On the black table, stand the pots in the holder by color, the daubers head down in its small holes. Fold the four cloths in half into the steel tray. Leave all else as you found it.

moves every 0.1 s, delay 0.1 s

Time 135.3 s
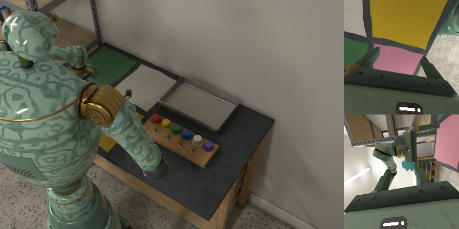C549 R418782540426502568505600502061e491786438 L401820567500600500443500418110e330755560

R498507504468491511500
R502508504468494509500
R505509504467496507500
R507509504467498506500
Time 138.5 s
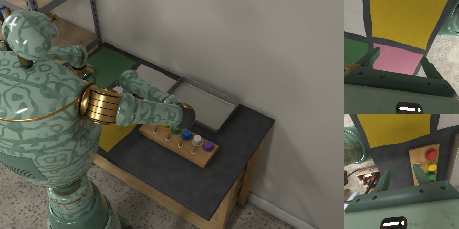C549 R462817525500600500557500582061e513759474 L401820566500600500443500418110e330755560

R487517508 L502515499
R484521511 L502518499500499500485
R481525513 L503521498
R479527514501499499500 L503524498500500500485
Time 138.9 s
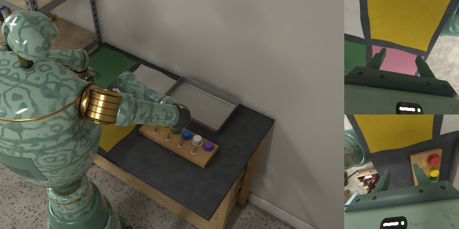C549 R457824528500600499557501582061e508764477 L402826566500600500444500417078e331758559

R478529514 L503525498
R480530513e474520508 L503526497500500500497
R485530510 L502528498
R490530506 L502531498
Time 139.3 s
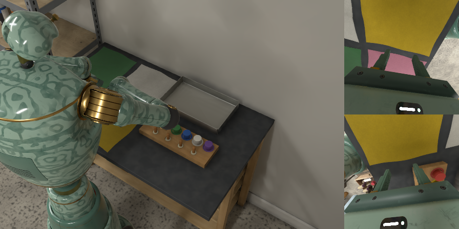C549 R449836534501600499556500583061e498772483 L403836565500600500444500417060e334763555

R495528503 L501529500
R499524501 L500525500
R500517500 L499518500
R500512500 L500513499
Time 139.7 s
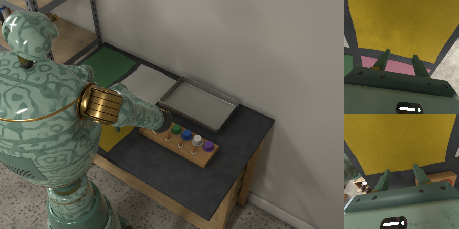C549 R446848536501600499556500583061e492776483 L403848565499600499444499417060e337768552

R500506500
L500502499
hold
hold
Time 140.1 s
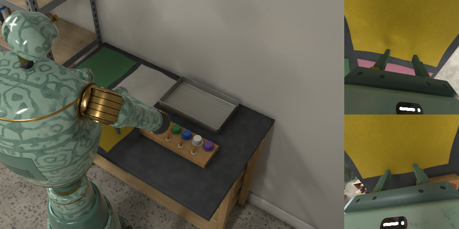C549 R446851536500600500556500583061e490777482 L404852565500600500444500417060e338770550

R500501500 L500500500
R500502500 L500501500
R500502499 L500502500
R500502499 L500503500
R500502500 L500503500
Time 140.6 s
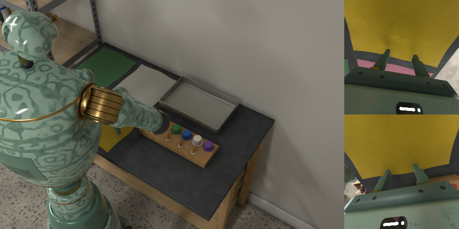C549 R446852536500600500556500583061e490778482 L404853565500600500444500417060e338770550

R499502500 L500502500
R499502500 L500502500
R500503500 L500503499
R500503500 L500503499
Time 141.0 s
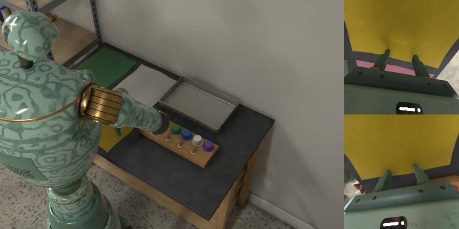C549 R446853536500600500556500583061e490778482 L404854565500600500444500417060e339771550

R500502499 L500502499
R500502499 L500502500
R500502499 L500502500
R500503500 L500503500
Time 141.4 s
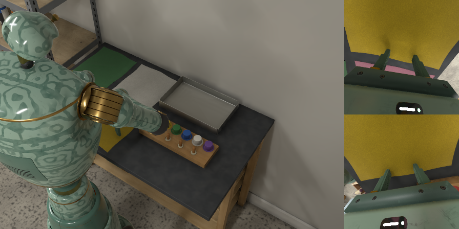C549 R446854536500600500556500583061e489778482 L404855565500600500444500417060e339771549

R500503500 L500503499
R500502500 L500503499
R500502500 L500502500
R500502500 L499501500
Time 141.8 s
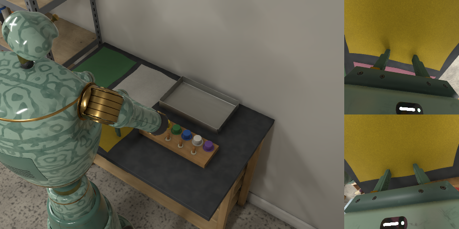C549 R446855536500600500556500583061e489779482 L404856565500600500444500417060e340772549

hold
hold
L500500500
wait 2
R500501500 L500501500
R500502500 L500503500
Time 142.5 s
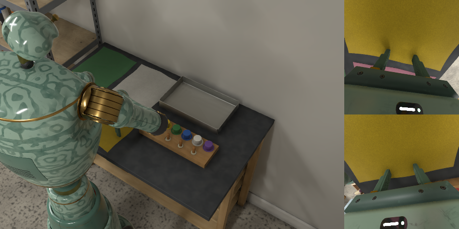C549 R446856536500600500556500583061e489779482 L403857565500600500444500417060e340772549

R500503499 L500503499
R500503499 L500503499
hold
hold
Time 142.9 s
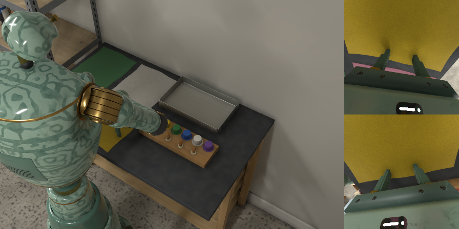C549 R446856536500600500556500583060e488779482 L404857565500600500444500417060e340772548

hold
L500502499
R500502499
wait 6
R500503499500500500493 L500502499499500500493
hold
hold
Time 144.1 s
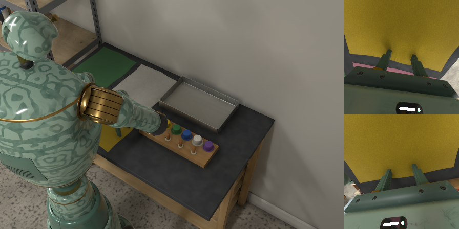C549 R446856536500600500556500583054e488779482 L404857565500600500444500417054e340772549

R501502500
R501502500500500500493 L499502499499500500494
hold
L499503499
hold
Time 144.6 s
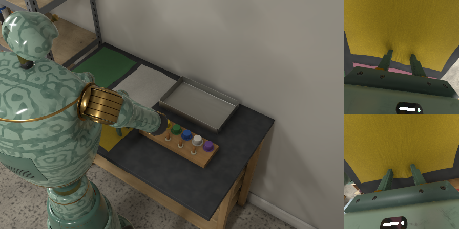C549 R446856536500600500556500583048e488779482 L404857565500600500444500417048e340772549

R500502500500500500493 L499502499499500500493
R500503500
L499503499
hold
R501502500500500500494 L499503499500500501494
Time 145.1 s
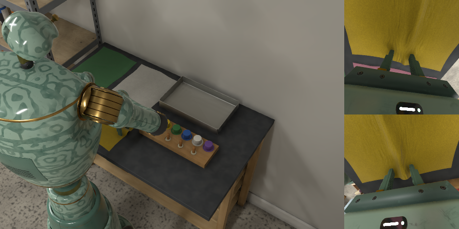C549 R446856536500600500556500583042e488779482 L404857565500600500444500417042e340772549

hold
hold
L499502499
R500502500500500500493 L499502499499500500493
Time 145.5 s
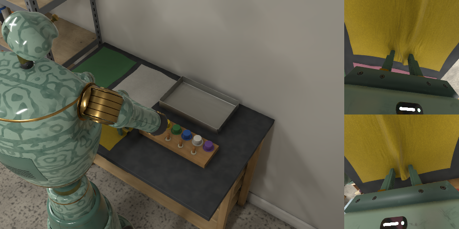C549 R446856536500600500556500583036e488779482 L404857565500600500444500417036e340772548

hold
R500503499
L499503499
R500502499500500500493 L499503499499500500493
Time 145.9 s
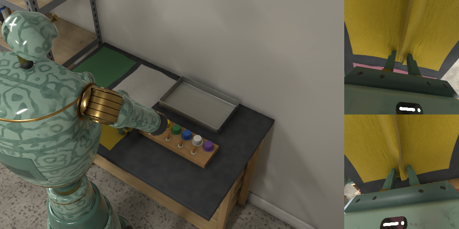C549 R446856536500600500556500583030e488779482 L404857565500600500444500417030e340772549

hold
R501502500
R501503500
R501503500500500500494 L499502499500500501494
R501502500
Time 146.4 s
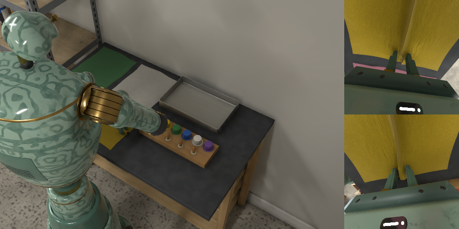C549 R446856536500600500556500583024e488779482 L404857565500600500444500417024e340772549

hold
L499503499
R501503499500500500493 L499503499499500500493
hold
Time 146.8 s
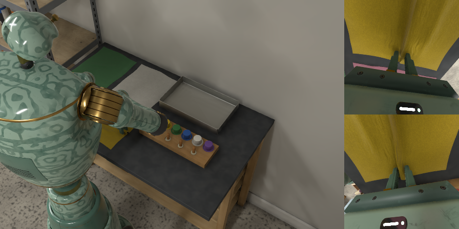C549 R446856536500600500556500583018e488779482 L404857565500600500444500417018e341772549

R500502500 L499502499
L499502499500500500500
R501503500500500500495 L499503499500500500496
hold
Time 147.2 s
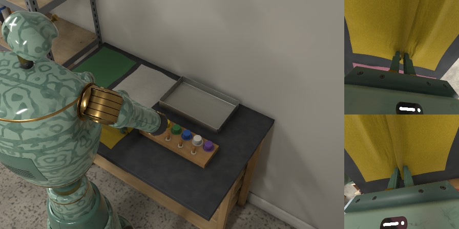C549 R446856536500600500556500583012e488779482 L404857565500600500444500417012e340772549

R501502499
L499502500
R500503499500500499495
hold
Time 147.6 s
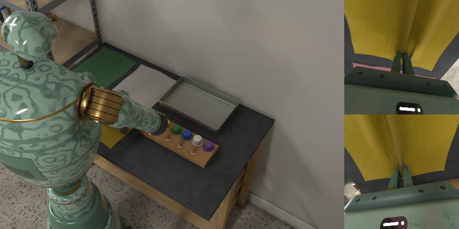C549 R446856536500600500556500583010e488779482 L404857565500600500444500417007e340772548

L499503500
hold
hold
R501502499 L499502500
hold
hold
R501503499
L499503500
hold
hold
L499502500
hold
hold
R501502499 L499503500
hold
hold
R501503499 L499502500
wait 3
L499503500
hold
hold
L499502500
hold
R501502499
hold
L499503500
R501503499
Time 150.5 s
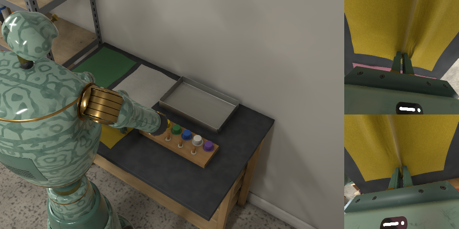C549 R446856536500600500556500583009e488779482 L404857565500600500444500417007e340772548

hold
L499502500
hold
hold
hold
R501502499 L499503500
hold
hold
R501503499 L499502500
hold
hold
hold
L499503500
hold
hold
L499502500
hold
R501502499
L499503500
hold
R500503499 L499502500
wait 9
R501502499
hold
R501501500 L499501500
R501500499 L499499500
R500498499 L499498500
R500496499 L499496500500500500495
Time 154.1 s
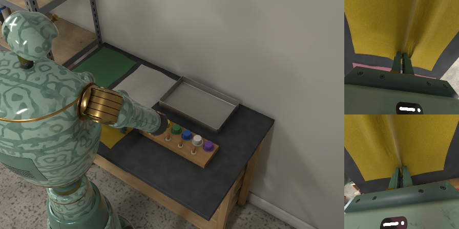C549 R446856536500600500556500583009e488779482 L404857565500600500444500417006e340772549

R500494500 L499494500
R500493500 L499493500
R500492500 L500492500
R500491500 L500491500
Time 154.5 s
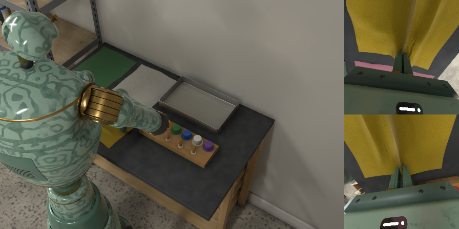C549 R446854536501600500556500583009e489778482 L403855565500600500444500417003e339771549

R500490500 L500489499
R500490499 L500490499
R500493499 L500493500
hold
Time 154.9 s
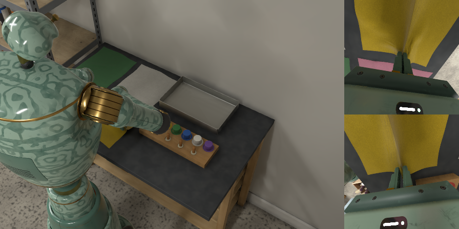C549 R446850536501600500556499583009e491777482 L404851565500600500444500417003e338770550

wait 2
R500500500
hold
R500499500
R500495500 L500495500
R501489501 L500489501
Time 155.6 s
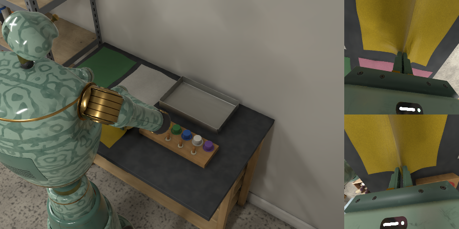C549 R446850536501600500556500583009e491777482 L404850565500600500444500417003e338770551

R502484502 L501484502
R502480502 L501481502
R502477502 L502476503
R502474503 L502473503
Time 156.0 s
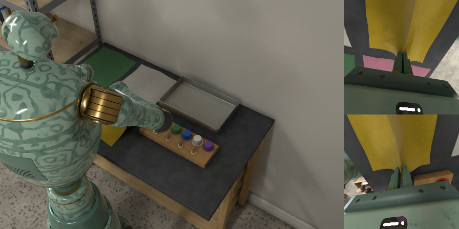C549 R447843537501600500556499583009e493775483 L404844566500600500444500417003e336767553

R502473503499500501500 L502472503
R502472503 L502472503500501501500
R502472504 L502472504
R503472504 L502473503
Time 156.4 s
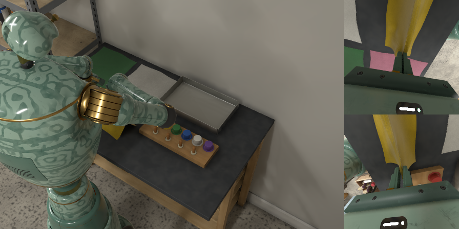C549 R448832538500600500556500583009e497771485 L405833567500600500444500417003e335762556

R503473503 L502473503
R502472503 L502472503
R502473503 L502473503
R502474503 L502474503
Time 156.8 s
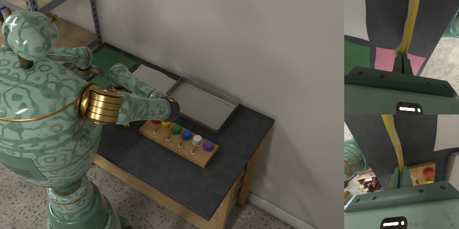C549 R449821540500600500556500583009e500765489 L406821569500600500444500417003e335757560

R502478503 L501478503
R502481502 L501481503
R501486501 L501486502
R501489501 L501489501
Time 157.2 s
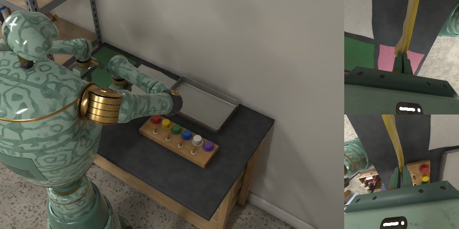C549 R450811541500600500556500583009e502760492 L407812570500600500444500417003e335751562

L500494500
hold
hold
hold
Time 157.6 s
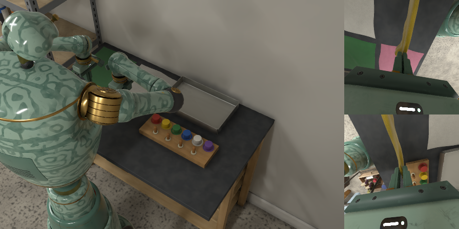C549 R450809541500600500556500583009e503758492 L407809570500600500444500417003e336749563

hold
hold
hold
hold
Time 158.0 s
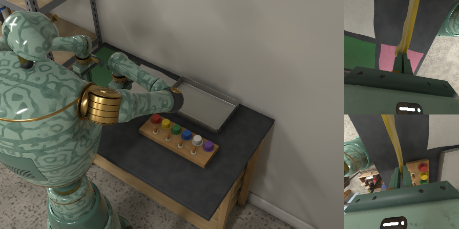C549 R450809541500600500556500583009e503758492 L407809570500600500444500417003e336750563

hold
hold
hold
hold
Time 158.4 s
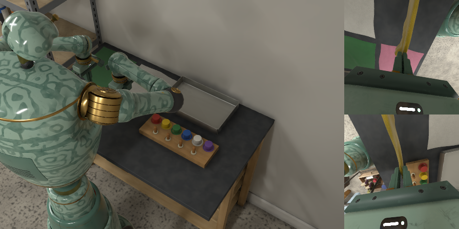C549 R450809541500600500556500583009e503758492 L407809570500600500444500417003e336750563

R500499500
L500499500
Re501503500 Le500502501
R500499499e502504501 Le499503502
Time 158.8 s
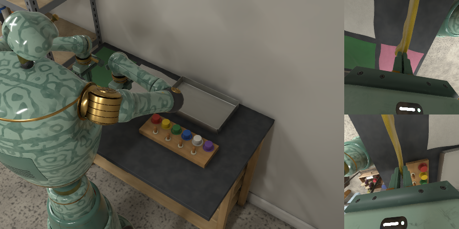C549 R450808541500600500556500583009e503758493 L407809570500600500444500417003e336749563

R500499499e503504503 Le499504503
Re503504504 Le499504504
Re504505505 L499499499e499505505
Re504505506 Le499505506
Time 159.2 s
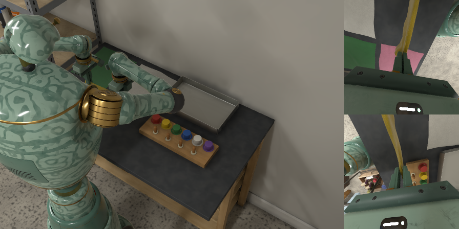C549 R450808541500600500556500583009e504760493 L407809570500600500444500417003e335751564

Re505505507 Le500506506
Re505505507 L500499500e500506506
R500499500e505505508 Le500507507
R500498500500501500500e505505509 Le500507508
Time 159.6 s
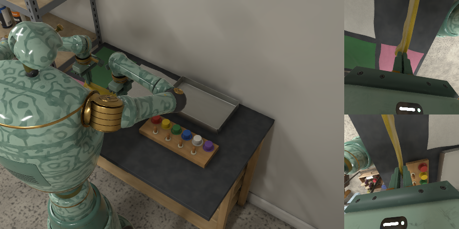C549 R450808541500600500556500583009e506762496 L407809570500600500444500417003e335754567

Re506506509 Le500507508
Re505505509 Le500507508
Re505504509 Le501507508
Re505504509 Le501506508
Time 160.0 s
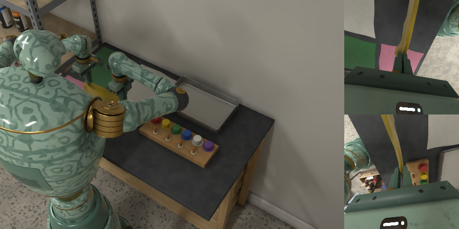C549 R450808541500600500557500582009e508764500 L407809570500600500444500417003e335757570

Re505504509 Le501506508
Re504504509 Le501506508
Re504504509 L499500499e501506507
Re504503509 Le501506507
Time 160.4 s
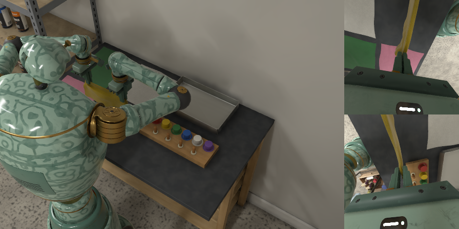C549 R450808541500600500556500583009e510766503 L407809570500600500444500417003e335760573

Re504503509 Le501506507
Re504504509 Le502505507
R500500500e503504509 Le502505507
Re503504508 L499500500e502506507
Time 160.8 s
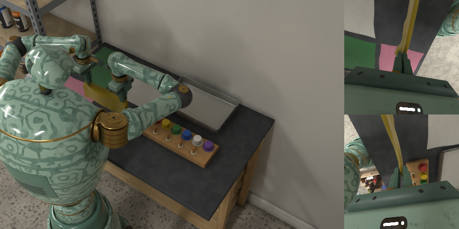C549 R450808541500600500556500583009e512768507 L407809570500600500444500417003e336762576

Re503503508 Le502506506
Re503503507 Le502504506
Re502502505 Le502503504
Re501502504 Le502503503
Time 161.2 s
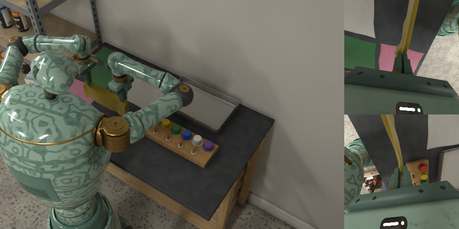C549 R450808541500600500556500583009e513769510 L407809570500600500444500417003e336764579

Re501502503 Le502502503
R500501499 L499502499
R500501500e501501502 Le501502502
hold
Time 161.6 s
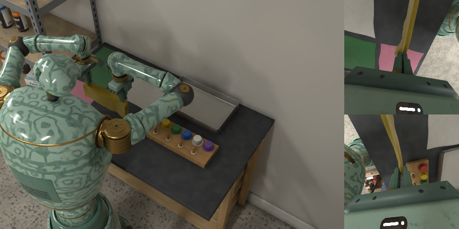C549 R450808541500600500556500583009e514770511 L407809570500600500444500417003e336765580

hold
hold
hold
hold
